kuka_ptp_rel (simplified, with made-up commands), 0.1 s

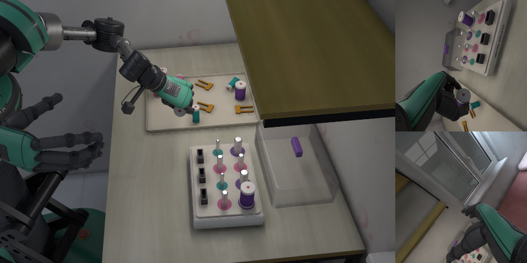R joints 53 41 1 139 52 -86 115, 466 -157 506, 51 84 -16, 84 -53 -10, 96, tips 15 -12 123, 21 106 124, 4 106 125, -13 107 122, -28 104 102. L joints 52 53 -45 122 29 -102 27, 490 271 155, -7 51 -86, -99 10 14, 20, tips 15 -23 124, 15 -70 125, 7 -45 63, -10 -41 56, -22 -42 51. Torso joints 223. Base. Camera 790 -550 946, -21 67 -71, 96 27 -3

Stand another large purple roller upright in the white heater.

L: PTP_REL {A1 1.96, A2 -3.26, A3 1.92, A4 -4.75, A5 2.76, A6 0.45, A7 -0.15}
L: GRIP(4.9)
